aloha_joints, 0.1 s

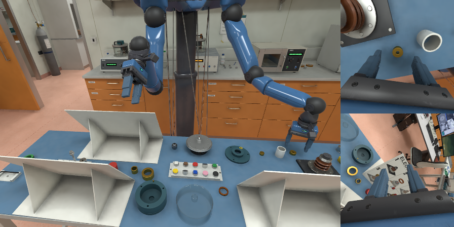R joints 15 18 130 0 -95 109, 586 -352 389, 77 -20 -61, 47 -46 75, 44. L joints 20 32 57 0 -89 121, 589 396 52, 0 0 -100, -64 -77 0, 70. Torso joints 793. Base. Camera 1147 -290 647, -85 11 -51, 15 99 -3
[0.342, 0.559, 0.989, 0.001, -1.551, 2.109, 0.74, 0.265, 0.315, 2.272, 0.004, -1.666, 1.903, 0.46, 0.793, 0.000, 0.000, 0.000]

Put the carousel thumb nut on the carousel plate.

[0.341, 0.570, 0.901, 0.002, -1.474, 2.119, 0.43, 0.264, 0.315, 2.272, 0.003, -1.666, 1.903, 0.46, 0.793, 0.000, 0.000, 0.000]
